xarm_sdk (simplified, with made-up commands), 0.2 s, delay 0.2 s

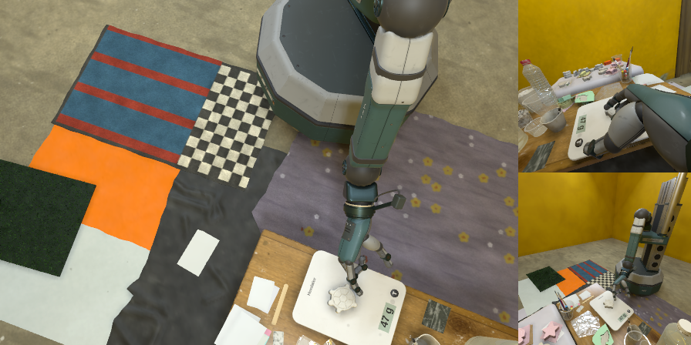R 303 644 67, -25 80 -55, 95 30 0, 50, tips 15 3 125, 16 91 126, 6 44 74. Camera 547 609 1003, -11 -28 -95, -92 39 -1
arm.set_servo_cartesian([303.3, 644.2, 67.3, 179.8, -56.8, 107.7])
arm.set_gripper_position(440)
arm.move_thumb(15.3, 2.8, 124.5)
arm.move_index(15.6, 91.4, 125.8)
arm.move_middle(6.2, 43.7, 74.1)

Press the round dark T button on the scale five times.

arm.set_servo_cartesian([285.7, 643.3, 66.8, 180.1, -57.0, 108.8])
arm.set_gripper_position(442)
arm.move_thumb(15.4, 2.9, 124.6)
arm.move_index(15.7, 91.3, 125.9)
arm.move_middle(6.2, 43.1, 73.7)
